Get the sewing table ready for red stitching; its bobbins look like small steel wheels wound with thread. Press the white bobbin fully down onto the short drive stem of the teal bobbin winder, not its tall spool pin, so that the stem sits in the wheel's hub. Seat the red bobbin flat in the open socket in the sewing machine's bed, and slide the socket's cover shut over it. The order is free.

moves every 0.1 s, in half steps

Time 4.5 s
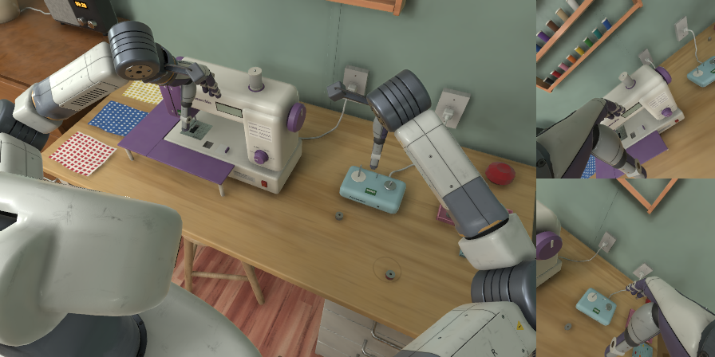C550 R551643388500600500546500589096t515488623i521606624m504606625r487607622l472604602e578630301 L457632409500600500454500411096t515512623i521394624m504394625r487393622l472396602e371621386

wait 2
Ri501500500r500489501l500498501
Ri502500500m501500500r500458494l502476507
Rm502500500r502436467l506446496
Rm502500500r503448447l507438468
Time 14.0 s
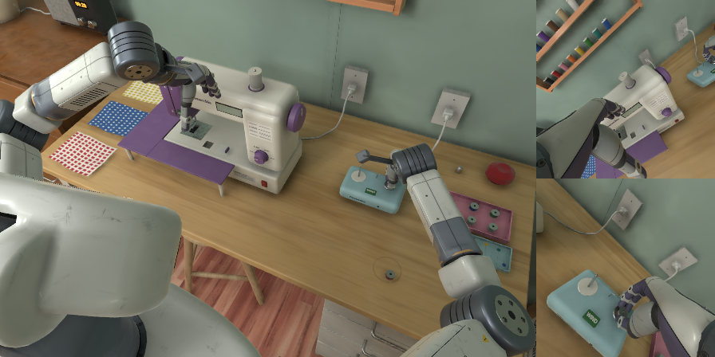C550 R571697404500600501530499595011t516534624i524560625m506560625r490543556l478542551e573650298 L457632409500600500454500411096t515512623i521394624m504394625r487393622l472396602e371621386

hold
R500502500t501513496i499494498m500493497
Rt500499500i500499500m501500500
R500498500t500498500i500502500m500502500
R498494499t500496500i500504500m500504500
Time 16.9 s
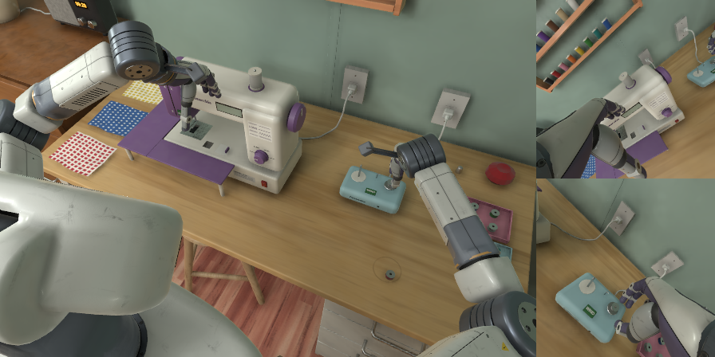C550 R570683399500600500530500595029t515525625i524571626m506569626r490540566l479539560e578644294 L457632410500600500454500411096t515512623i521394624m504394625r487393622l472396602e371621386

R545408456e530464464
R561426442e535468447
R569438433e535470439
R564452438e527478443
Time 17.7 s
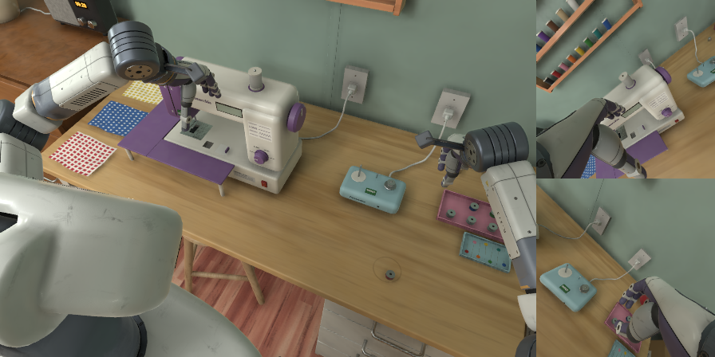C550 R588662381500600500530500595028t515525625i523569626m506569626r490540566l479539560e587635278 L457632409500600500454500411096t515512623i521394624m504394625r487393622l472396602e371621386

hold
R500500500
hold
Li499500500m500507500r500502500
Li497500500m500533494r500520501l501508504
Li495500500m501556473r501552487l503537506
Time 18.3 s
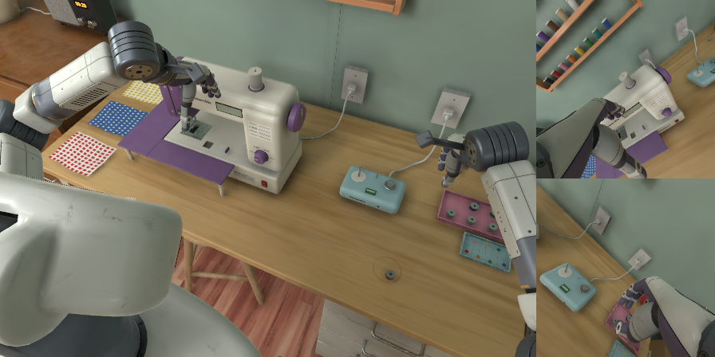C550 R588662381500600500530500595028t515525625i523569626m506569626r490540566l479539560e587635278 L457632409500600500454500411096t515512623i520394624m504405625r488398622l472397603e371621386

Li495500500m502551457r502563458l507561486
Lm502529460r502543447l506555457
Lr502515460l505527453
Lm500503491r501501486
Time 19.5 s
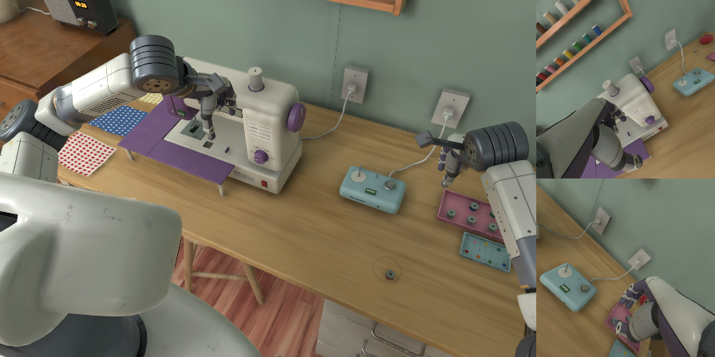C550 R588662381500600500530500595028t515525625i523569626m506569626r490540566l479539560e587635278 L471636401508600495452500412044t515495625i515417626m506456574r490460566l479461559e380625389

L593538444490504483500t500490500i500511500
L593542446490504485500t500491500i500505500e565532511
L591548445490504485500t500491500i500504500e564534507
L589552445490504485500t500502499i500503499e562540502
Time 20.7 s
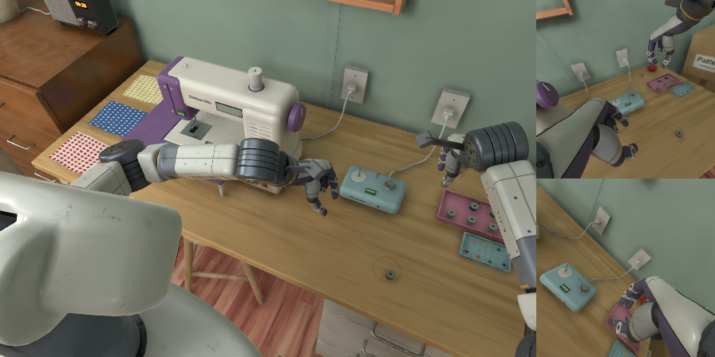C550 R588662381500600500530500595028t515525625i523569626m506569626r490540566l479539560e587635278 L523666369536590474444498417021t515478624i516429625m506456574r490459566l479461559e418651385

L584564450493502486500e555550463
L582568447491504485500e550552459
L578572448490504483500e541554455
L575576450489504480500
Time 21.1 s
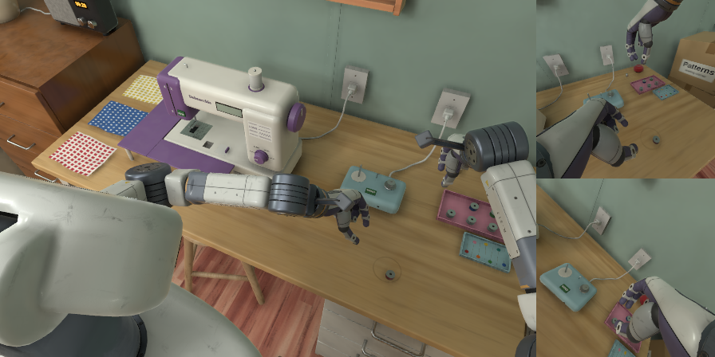C550 R588662381500600500530500595028t515525625i523569626m506569626r490540566l479539560e587635278 L542680357544584467442499419021t515478624i515428625m506456574r490459566l479461559e429661377

L569580452489504480500
L564586455489504480500
L555584465490504485500
L544574481494502490500e518532461
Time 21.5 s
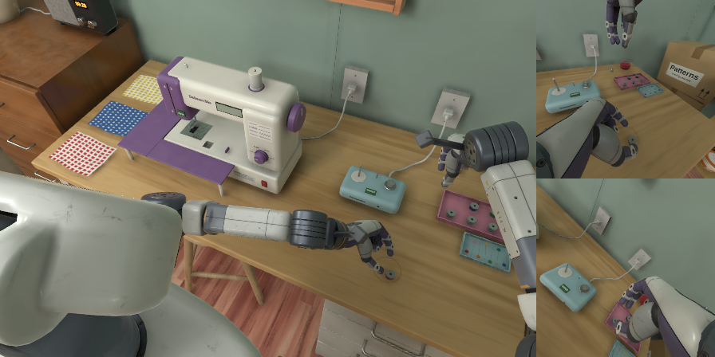C550 R588662381500600500530500595028t515525625i523569626m506569626r490540566l479539560e587635278 L555696348552575459439499421021t515478624i515428625m506456574r490459566l479461559e434672366

L530554496498500493500e514516477
L514530502e507508487
L503512503
hold
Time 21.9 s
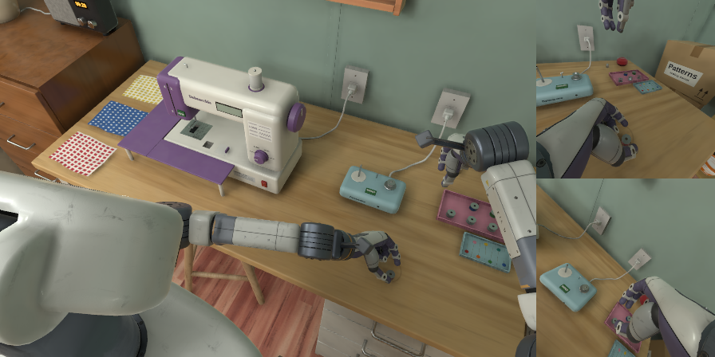C550 R588662381500600500530500595028t515525625i523569626m506569626r490540566l479539560e587635278 L559704347554573458439500421021t515478624i515428625m506456574r490459566l479461559e436674363

hold
hold
hold
L499510502
L499520502
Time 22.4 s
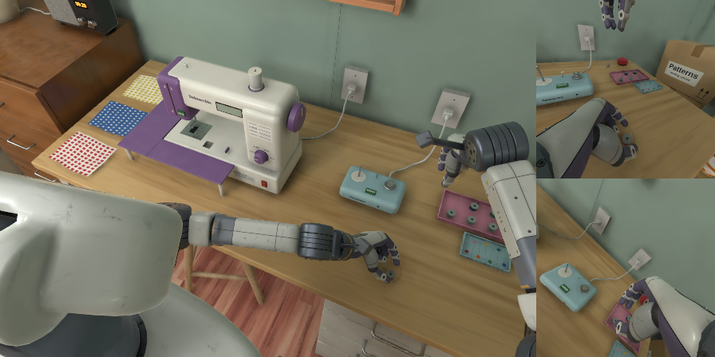C550 R588662381500600500530500595028t515525625i523569626m506569626r490540566l479539560e587635278 L559705347554573459439500421021t515478624i515428625m506456574r490459566l479461559e436674363

L500526500
L500522500
L500518500
L500514500
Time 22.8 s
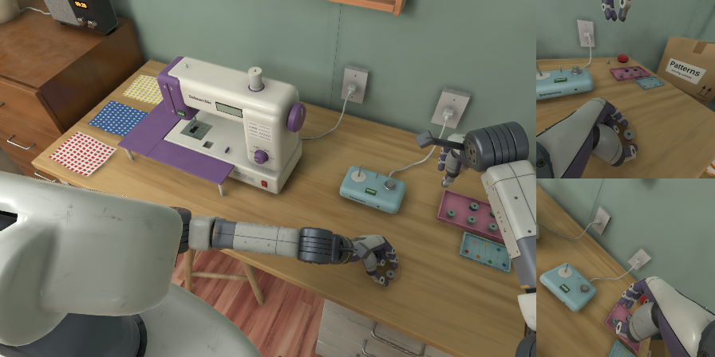C550 R588662381500600500530500595028t515525625i523569626m506569626r490540566l479539560e587635278 L559709347554573459439500421021t515478624i515428625m506456574r490459566l479461559e436676361

L500508500
hold
Lt499500500
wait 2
L500498500
L502496501t499495500i500504500
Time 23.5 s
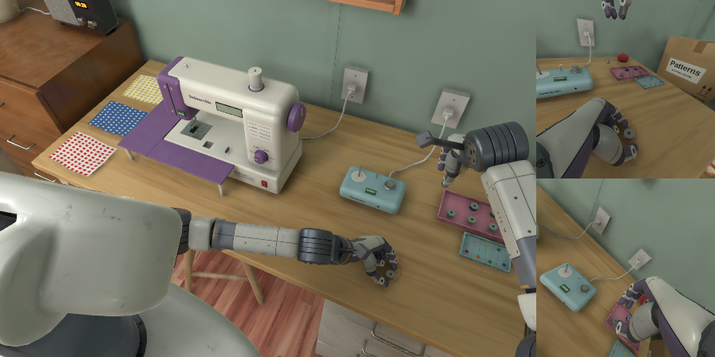C550 R588662381500600500530500595028t515525625i523569626m506569626r490540566l479539560e587635278 L559710347554573459439500421021t516478624i515428625m506456574r490459566l479461559e436676361

L502496501
Lt500495500i500504500
Lt500495500i500504500
Lt500495500i500504500
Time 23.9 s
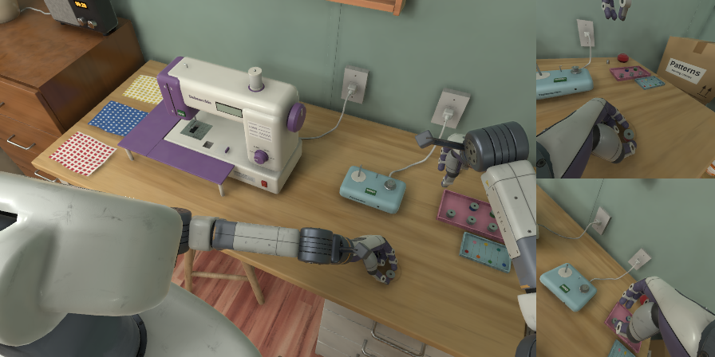C550 R588662381500600500530500595028t515525625i523569626m506569626r490540566l479539560e587635278 L559709347554573459439500421012t515472625i515433625m506456574r490459566l479461559e436676361

Li500504500
Lt500496500i500505500
Lt500495500i500505500
Lt500498499i500501499
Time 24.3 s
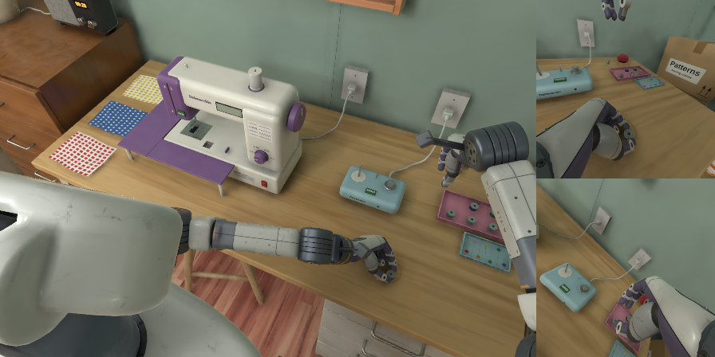C550 R588662381500600500530500595028t515525625i523569626m506569626r490540566l479539560e587635278 L559709347554573459439500421007t515469625i515436626m506456574r490459566l479461559e436676361

Lt500494498i501505498m500500499r500500499l500500499
L500500500t501490497i502509497m500500497r500500497l500500497
Lt501489497i502511497
Lm500500497r500500497
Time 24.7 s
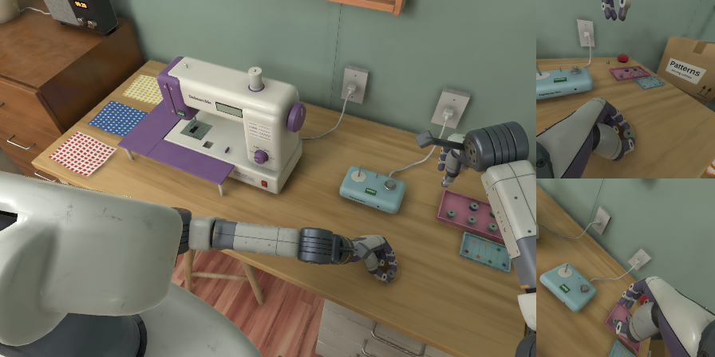C550 R588662381500600500530500595028t515525625i523569626m506569626r490540566l479539560e587635278 L559709347554573459439500421006t515467624i516437625m506456572r490459563l479461557e436676361

Lm500500497r500500497l501499497
Lm500500497
Li501510497m500500497r500500497
Lm500500497r500500497l500500498
hold
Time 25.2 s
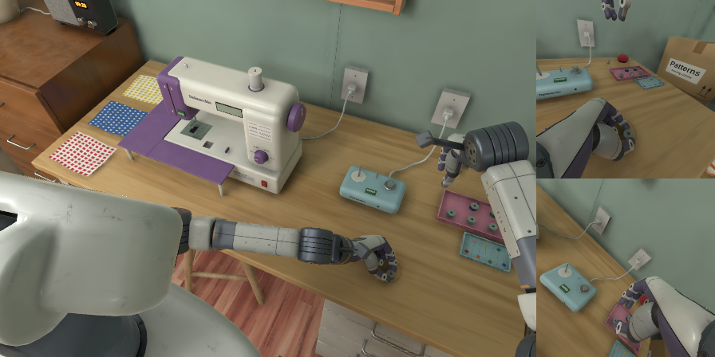C550 R588662381500600500530500595028t515525625i523569626m506569626r490540566l479539560e587635278 L559709347554573459439500421006t515467624i516437625m506456568r490460560l479460554e436676361

L496488501500496500500m500500497r500499497l500500498
L491470504500490500500
L481444509500484500500m500500497l500499499e490500506
L471422515500476500500e489498510
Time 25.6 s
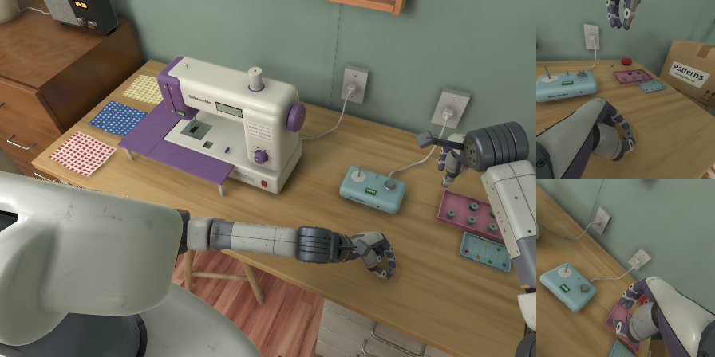C550 R588662381500600500530500595028t515525625i523569626m506569626r490540566l479539560e587635278 L558705348556573461442500418006t515467624i516437625m506456565r491459557l479460552e434677361

L459408522500468500500m500499498r499499499e487498509
L447410527499462502500e484502506
L435422537499460502500r499499499l500499499e480502505
L423434542500460500500e471504507
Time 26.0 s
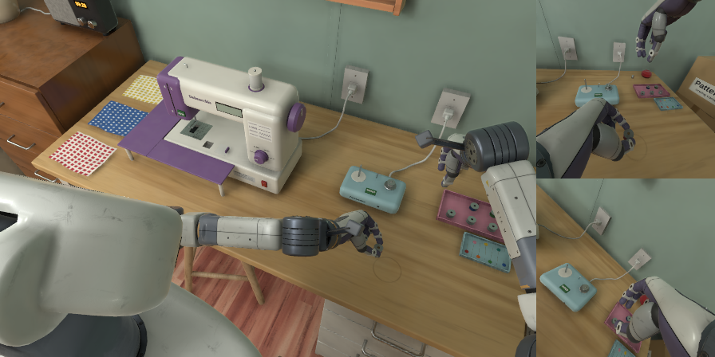C550 R588662381500600500530500595028t515525625i523569626m506569626r490540566l479539560e587635278 L548686354564573476465500406007t515467624i516437625m506455563r490458556l478459551e431677363

L415450548500462500500e461506506
L410466553500464500500e453508506
L407480554500464500500e447510507
L405492556499466502500e441510505
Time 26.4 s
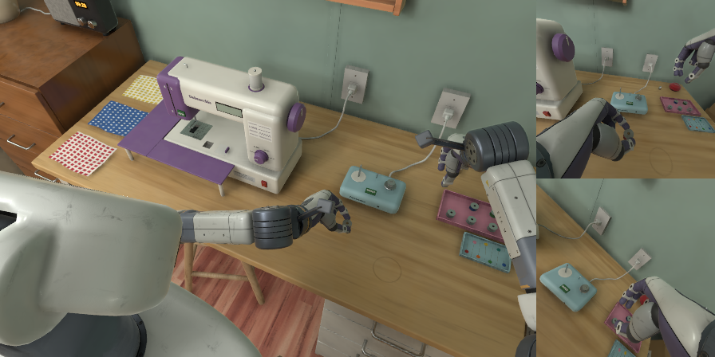C550 R588662381500600500530500595028t515525625i523569626m506569626r490540566l479539560e587635278 L533679363568573491487500401007t515467624i516437625m506455563r490458556l478458551e422678364

L402500557499466502500e435508504
L400502556499466502500e432506501
L402502557500466500500e432504501
L402502557502466501500e434502499
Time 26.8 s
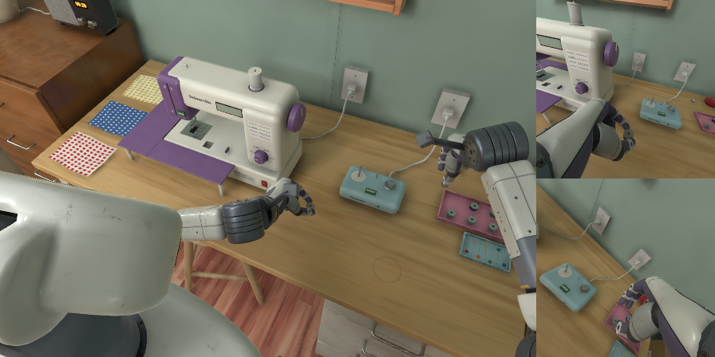C550 R588662381500600500530500595028t515525625i523569626m506569626r490540566l479539560e587635278 L511678377568573509513500401007t515467624i516437625m506455563r490458556l478458551e409679365

L404502557500466500500e434498499
L404500557500466500500e436496498
L404502557499466502500t502489497r500499500e437494496
L405502556499468502500e439492496
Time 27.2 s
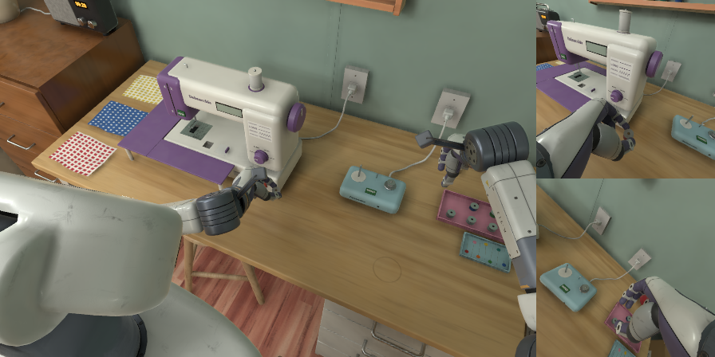C550 R588662381500600500530500595028t515525625i523569626m506569626r490540566l479539560e587635278 L492678389564573524535500406007t515467624i516437625m506455563r490458556l478458551e396679364

L405500556500466500500e439488494
L407500556500468500500e441486495
L406500558502466501500e442484493
L406500558501466502500e444484493
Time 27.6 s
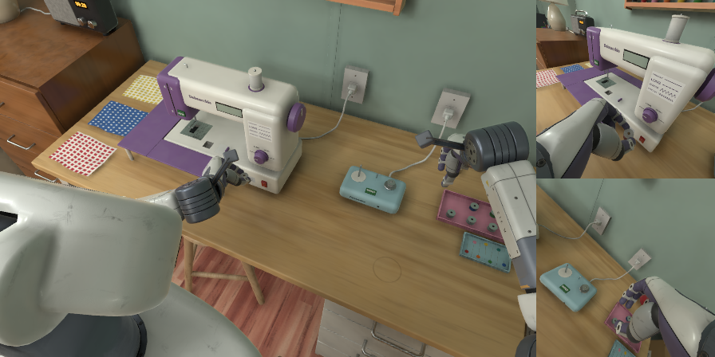C550 R588662381500600500530500595028t515525625i523569626m506569626r490540566l479539560e587635278 L473678401557573538555500417007t516467624i516437625m506455563r490457556l478458551e383676363

L406500558500468500500e446480492
L408502560500470500500e446478494
L414504568500470500500e453478496
L424508577499468502500e471482501
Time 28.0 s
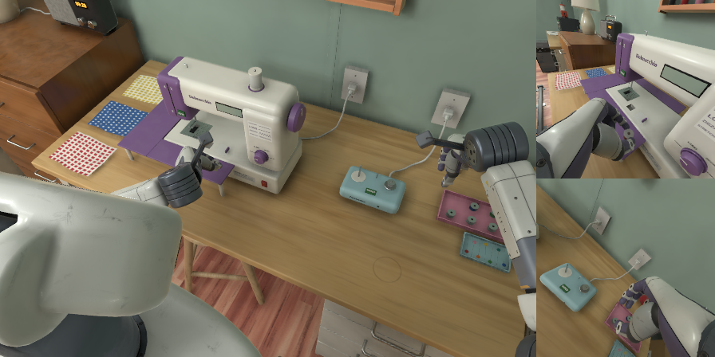C550 R588662381500600500530500595028t515525625i523569626m506569626r490540566l479539560e587635278 L454678413548573549572500430007t516467624i516437625m506455563r490457556l478458551e372672362

L442514586499470502500e490488506
L463518594500474500500e509494513
L477526589500482500500
L484536568500490500500
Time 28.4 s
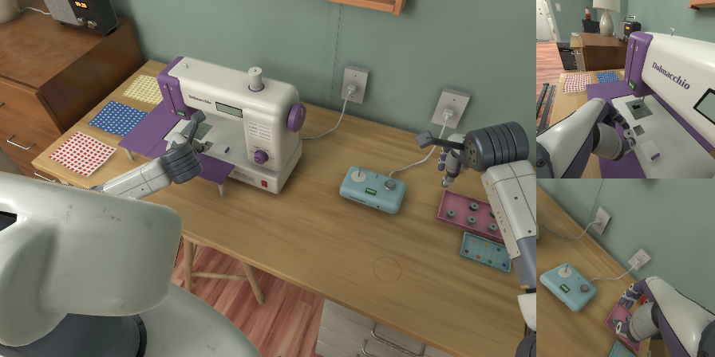C550 R588662381500600500530500595028t515525625i523569626m506569626r490540566l479539560e587635278 L445682432538573556583500444007t516467624i516437625m506455563r490457556l478458551e373670364

L489534541
L493522519502498501500
L498508506
hold
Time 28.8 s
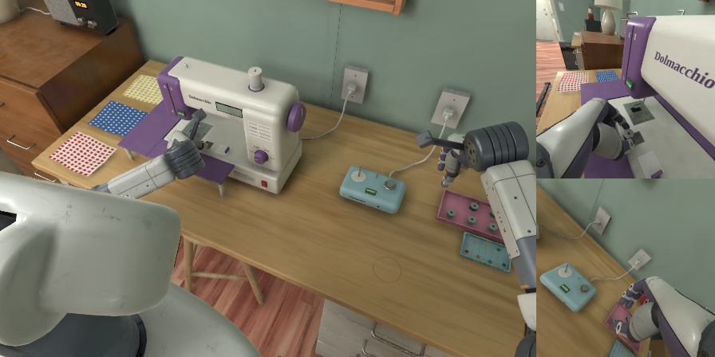C550 R588662381500600500530500595028t515525625i523569626m506569626r490540566l479539560e587635278 L443687437537573558584500446007t516467624i516437625m506455563r490457556l478458551e373671363

hold
L500500500
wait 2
L508504510
L515506521
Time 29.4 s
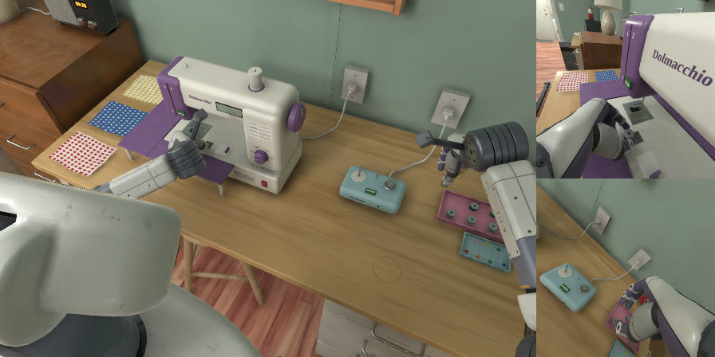C550 R588662381500600500530500595028t515525625i523569626m506569626r490540566l479539560e587635278 L444687438537573558584500446007t516467624i516437625m506455563r490457556l478458551e374671364

L516510525
L513512520
L509512513
L505510505
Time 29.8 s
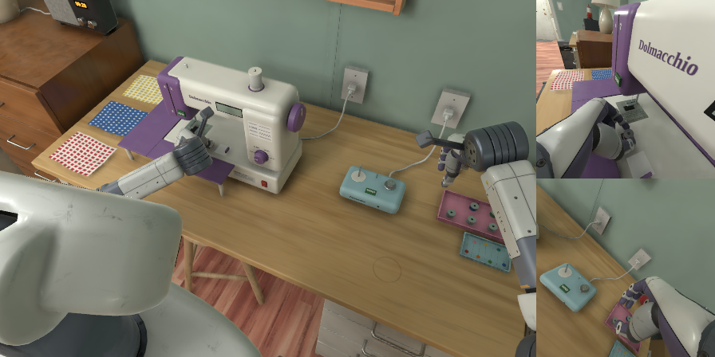C550 R588662381500600500530500595028t515525625i523569626m506569626r490540566l479539560e587635278 L446689442537573558584500446007t516467624i516437625m506455563r490457556l478458551e377672365

L501512502
L500512500
L500508500
hold
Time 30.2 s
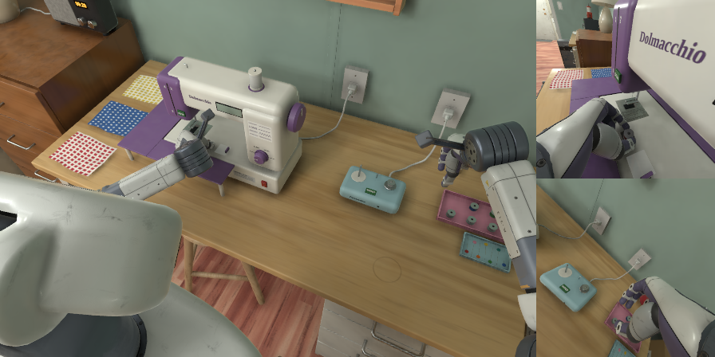C550 R588662381500600500530500595028t515525625i523569626m506569626r490540566l479539560e587635278 L447691442537573558584500446006t516467624i516437625m506455563r490457556l478458551e378673364

hold
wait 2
Lt500495499i500505499
L500500500t499500500i500501500
L500498500t500502500i500498500
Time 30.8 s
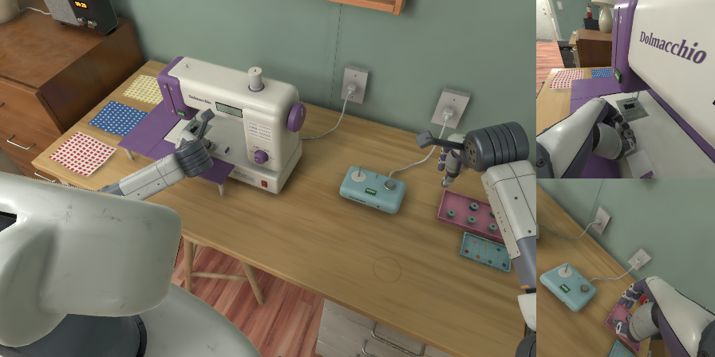C550 R588662381500600500530500595028t515525625i523569626m506569626r490540566l479539560e587635278 L447691442537573558584500446007t516468625i515436625m506455563r490457556l478458551e378673364

L500498500t500504500i500496500
Li500496500
Lt500504500m500500501
Lt499503500i500499500m500501505r500500503l500501501
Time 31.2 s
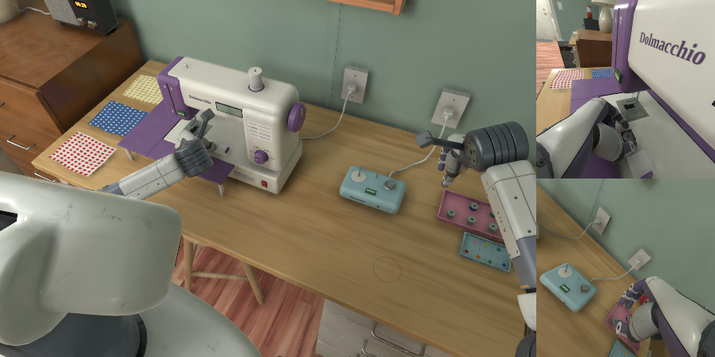C550 R588662381500600500530500595028t515525625i523569626m506569626r490540566l479539560e587635278 L446691442537573558584500446013t516472625i515432625m506455563r490457556l478458551e378672364

Lt499503500m500502507r500503506l501502506
Lm500502508r500501504l500502504
L504492499m500502504r500502506l501502504
L510478494501500502500m500500502r500501505l501501503e507492512
